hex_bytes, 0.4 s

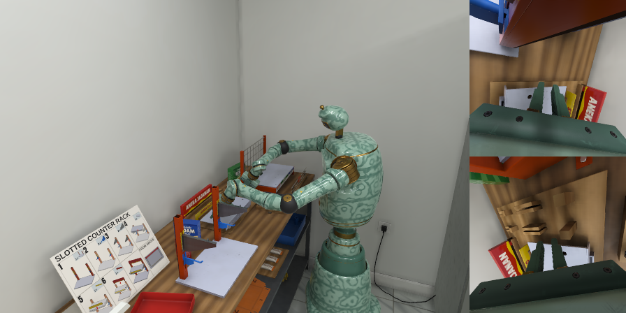R 26 822 1793, -47 86 22, 78 52 -36, 16. L -133 816 1460, -54 84 5, -75 -51 43, 15. Base. Camera 900, -1 31 95, 100 3 0

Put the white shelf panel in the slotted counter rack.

7FB80581C800800800DB9800800800800800800DBF800800800
